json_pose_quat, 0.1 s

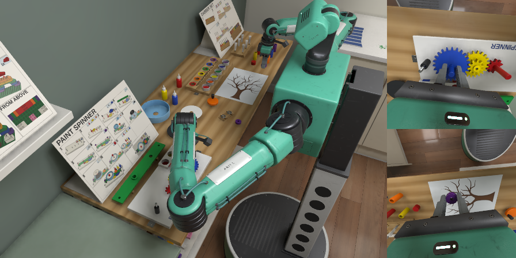R 325 -453 126, 0 0 -100, -9 100 0, 27. L 414 285 64, 0 0 -100, 12 99 0, 23. Base. Camera 0 1052 1050, 33 -66 -68, -90 -44 0
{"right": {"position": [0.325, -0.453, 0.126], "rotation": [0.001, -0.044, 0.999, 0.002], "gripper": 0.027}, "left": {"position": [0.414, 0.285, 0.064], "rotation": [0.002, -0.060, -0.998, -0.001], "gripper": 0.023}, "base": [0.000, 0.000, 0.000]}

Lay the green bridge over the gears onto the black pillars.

{"right": {"position": [0.326, -0.453, 0.126], "gripper": 0.000}, "left": {"position": [0.418, 0.287, 0.093]}}
